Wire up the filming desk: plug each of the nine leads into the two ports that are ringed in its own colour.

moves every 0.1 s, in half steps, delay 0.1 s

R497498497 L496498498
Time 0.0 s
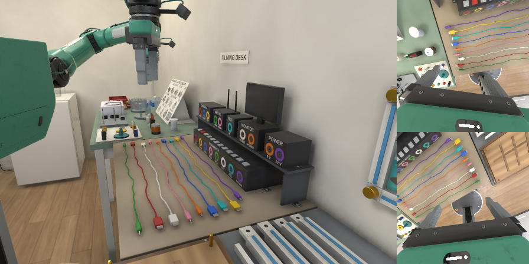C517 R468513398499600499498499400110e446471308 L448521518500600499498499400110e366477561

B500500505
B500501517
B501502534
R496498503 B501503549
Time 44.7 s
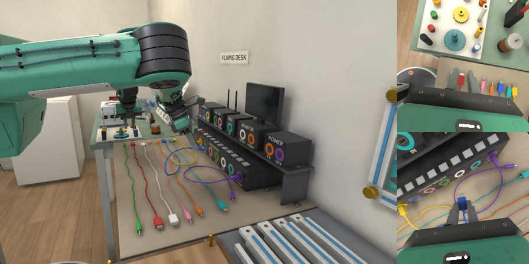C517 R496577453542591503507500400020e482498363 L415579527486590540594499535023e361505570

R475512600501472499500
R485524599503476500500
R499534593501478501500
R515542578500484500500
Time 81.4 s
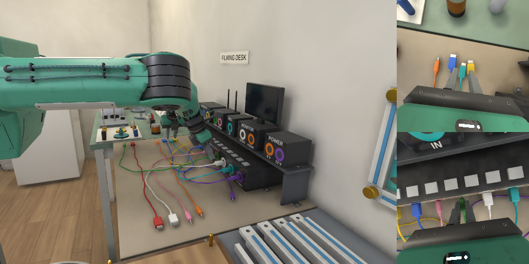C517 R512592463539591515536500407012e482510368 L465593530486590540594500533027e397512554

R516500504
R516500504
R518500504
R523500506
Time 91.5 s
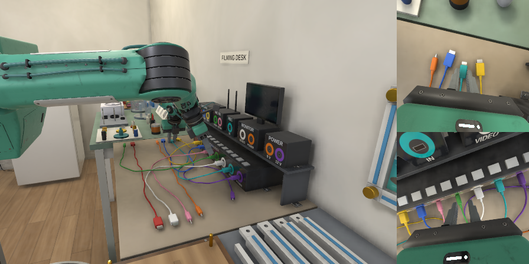C517 R510584459541591507517500402026e482506366 L466599530484591539593500537017e398516553

R500488455500536503500
R499490456500536503500 L500498500
R500490455500536503500 L501484499500508500500
R500490455500536503500 L501466496500516500500
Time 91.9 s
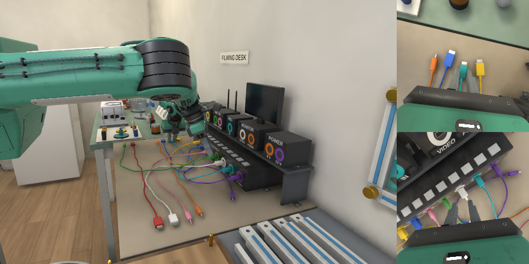C517 R511582450540592496490500401026e482504363 L466599530485591539593500537017e398516553

R499488456500536503500 L510450482501524499500
R499488456500536503500 L522446468501530499500
R503492455501536504500 L533454456500534500500
R505496456501536504500 L540460449500536500500
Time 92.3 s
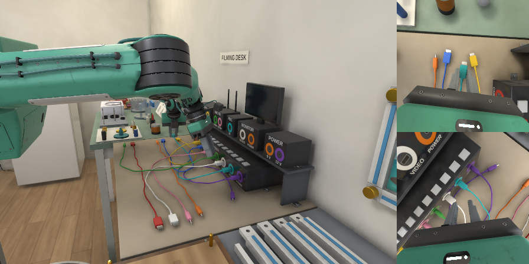C517 R511580440535593486463500407026e482503359 L470589525493591542598499518017e398511553

R505498456501536501500 L543464447500536500500
R505498459501536501500 L540464447500536500500e533476471
R507500459501536501500 L540462447500538500500
R510502459501536501500 L540464447500538500500
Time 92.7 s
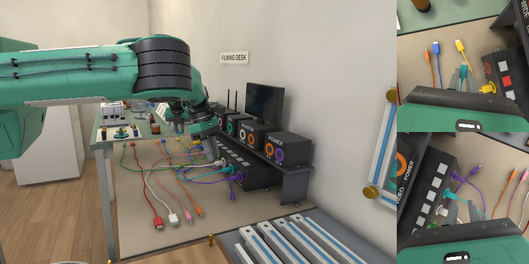C517 R513579431529593478439500421026e482503354 L479581514504591542599500490017e404506548

R510506459503536503500 L542466445500536500500
R510508462503536503500 L542468445499536499500
R512510461501536501500 L542470445499536499500
R513510462501536501500e500506492 L542474445500536500500
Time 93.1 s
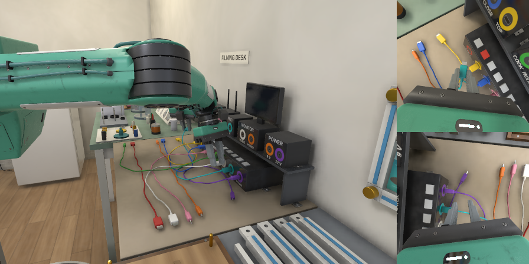C517 R516581423520594473420500440026e482505350 L488574502516591539593500463017e410502542

R515510463501536501500 L542476442500538500500
R516510462503536500500 L543478444499538499500
R515512463504536501500 L542482445499536499500
R515512463503536500500 L542482442500536500500
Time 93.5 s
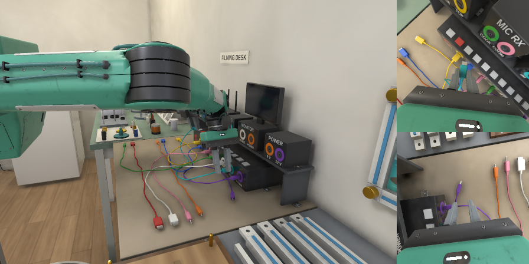C517 R519584414511595470407500465026e482507346 L498570490526591533579500438017e415500536

R515512463503534500500 L542484442500536500500
R514514466503534500500 L542484442500536497500
R513520476501532501500 L542482442500538497500
R511528489500526500500 L543482444500538500500
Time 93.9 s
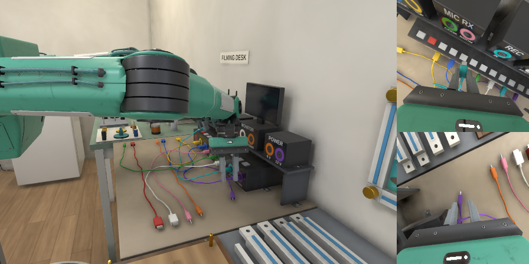C517 R523587407503595470400500490026e482509342 L508566477534591524559500419017e421500528

R510530499500520500500 L547484451500534500500
R507524501500514500500 L548488461499530499500
R501512501500508500500 L545492481499520499500
R499502501 L538496499
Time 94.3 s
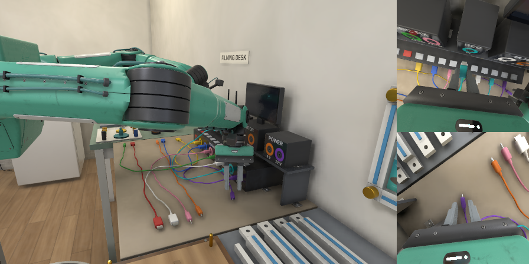C517 R525594406498595470400499504026e482514344 L518564468539591515537500407017e426500521

L520498506500502500500
hold
hold
hold
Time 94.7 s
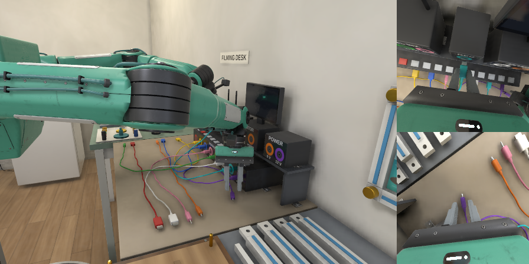C517 R525594407498595470400499505026e482514345 L523564468539591514535500406017e427501517

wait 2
L497498503
R497496503
hold
L496498501
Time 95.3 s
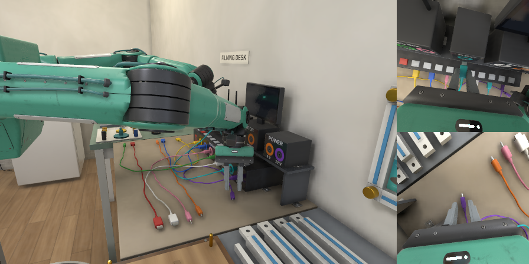C517 R525594407498595470400499505026e482514345 L523564468539591515535500406017e427501518

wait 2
R497498500
L499496501
R497500500501502499500 L503496503501502499500
R497504503500504497500 L504496504501504499500
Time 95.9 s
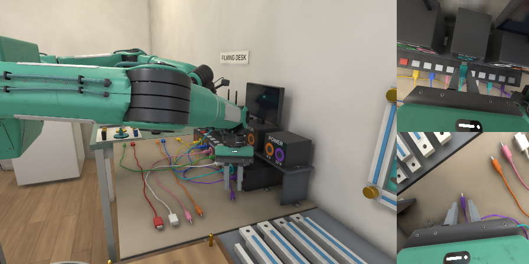C517 R525594407498596470400500505026e482514345 L523564469539591515535500406017e427501518

R497506503499504499500 L506498503
R497506503500504500500 L507498504
R499508501 L507498504
R497510500 L504498504
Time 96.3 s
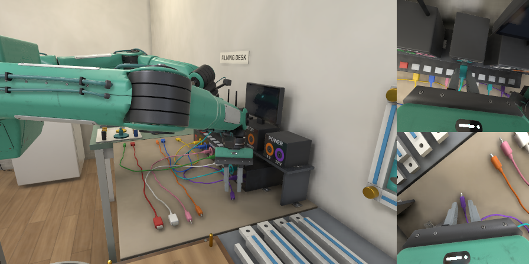C517 R525595407498596471400500508026e482515345 L525564469539591514534500406017e428502517

R497510500 L507498504
R499510501 L510498507
R499510501 L513498507
R499510501 L517498509
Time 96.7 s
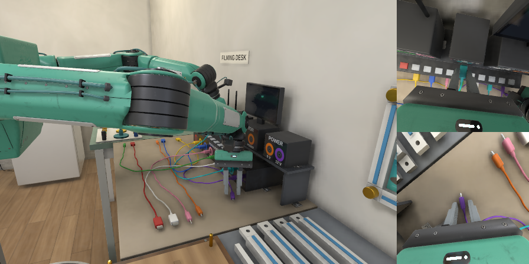C517 R525598407498596471400500508026e482516346 L525564469538591514534500406017e428502516

R500508500 L518498510
R501506501 L521498510
L525500512
L527500513
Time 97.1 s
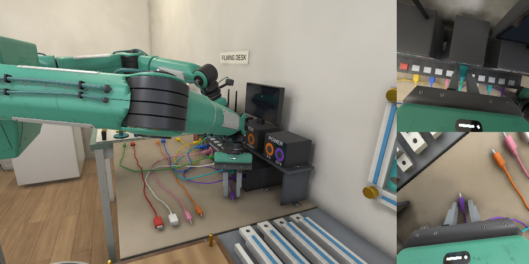C517 R525599407498596471400500508026e482517346 L526563470537592514534501406017e429503515

L501500501500500500500
L501500501500500497500
hold
L501500501500500497500
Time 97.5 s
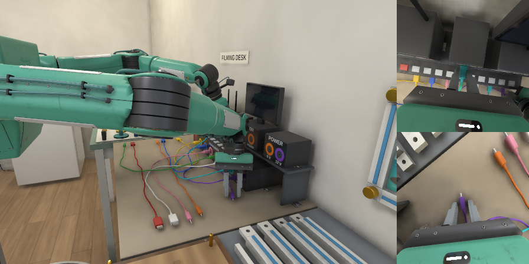C517 R525600407498596471400500508026e482517347 L526564470537592514534501406017e429502515

hold
hold
L501498501500500494500
L500498500
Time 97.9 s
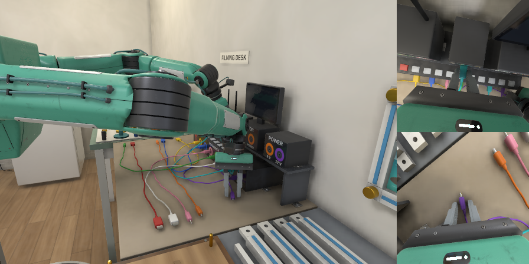C517 R525599407498596471400500508026e482517346 L526564470538591514534501406017e429502515

hold
hold
R499500499500500500474 L500498500500500500510
L500498500500500500507
hold
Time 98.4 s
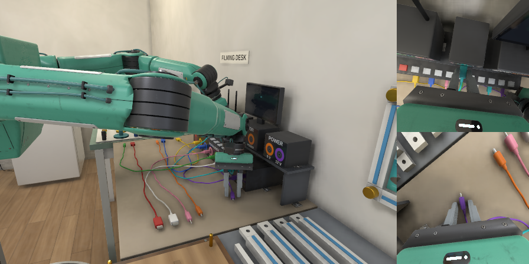C517 R525599407498596471400500508024e482517346 L527564470539591514534500406025e428502516

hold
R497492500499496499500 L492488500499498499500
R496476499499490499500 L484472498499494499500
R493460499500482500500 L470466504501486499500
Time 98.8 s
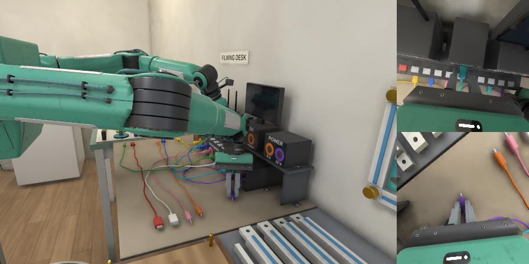C517 R525599407498596470400500507012e482517346 L526563470539591514535500406024e428502516

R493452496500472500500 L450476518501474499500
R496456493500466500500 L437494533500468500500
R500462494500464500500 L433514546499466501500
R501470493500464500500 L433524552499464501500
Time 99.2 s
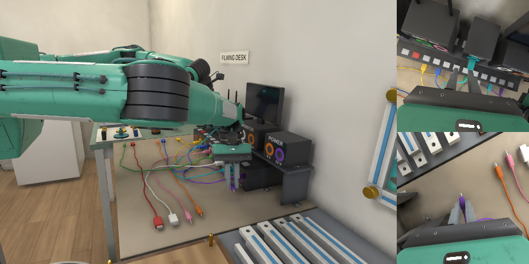C517 R525591406504596471401500488013e482512342 L517559473537590521550500413024e425497521

R501472493500464500500 L433526552500464500500
R500472492500464500500 L432526550500464500500
R500470492500464500500 L430526549501464501500
R501468493500464500500 L430526549501464501500
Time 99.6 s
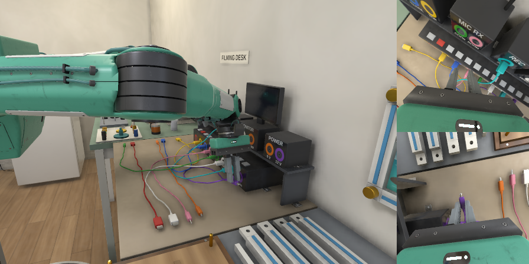C517 R525585404512596473408500461012e481508337 L503565484530591530571499430024e418498531

R503470492500464500500 L432526550500464500500
R502472490500462500500 L432526550500462500500
R501472493500462500500 L432526550500462500500
R504474493499464499500 L432526550499464501500
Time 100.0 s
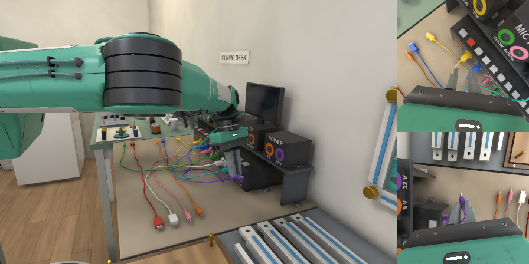C517 R526579403518596478423500437012e479504331 L488570495521590537588499452024e412500540

R506476494499464499500 L432526550499466501500
R507478493500464500500 L430526549501464501500
R509480494500464500500 L432524547501464501500
R513482493500464500500e494490486 L433524549500464500500
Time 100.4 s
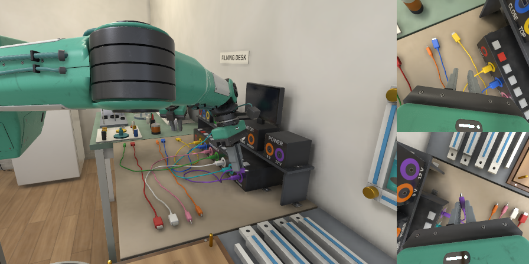C517 R528573401525596484446500416012e477502325 L472577508508590542598500481024e402504550

R516484496500464500500 L432526550500464500500
R516484499501464499500 L430526549500464500500
R516486496501464499500 L433526549500464500500e460510528
R517486495500462500500 L439528543501466501500
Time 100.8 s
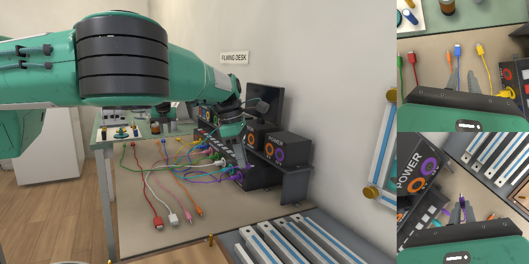C517 R531571401528596491468500405012e476501322 L459582517499591542600499505024e394506556

R516486496500462500500 L452534533501468501500
R516488496500464500500 L469538522500472500500
R518486496500464500500 L486534511500480500500
R517486497499464499500 L494524503500488500500
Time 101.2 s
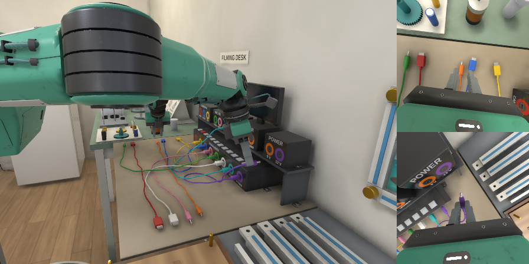C517 R535568400529596499496500400012e475500319 L449590525488590541596500529024e388510560

R516486496499464499500
R518486496501464499500 L499500499
R524486499501466499500
R532490505500474500500
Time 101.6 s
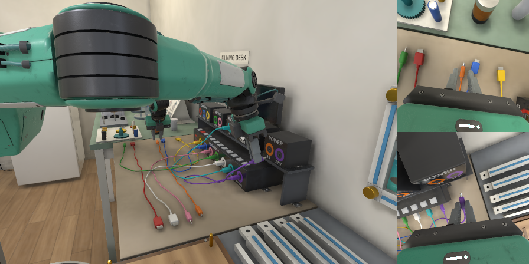C517 R540566399529596507523500403012e474500316 L449593525486590540594500534024e388512559

R535496510500486500500
R528500512500494500500
hold
hold
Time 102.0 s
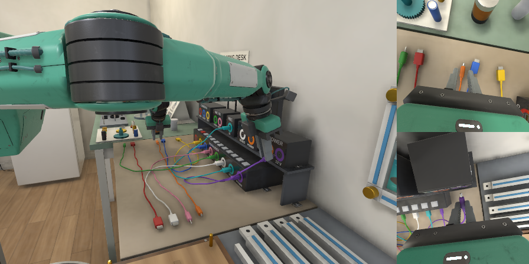C517 R547565401527596511536501407012e476501320 L449593525486590540594500534024e388512559

hold
hold
R500498500
R503498500499502499500 L497502500
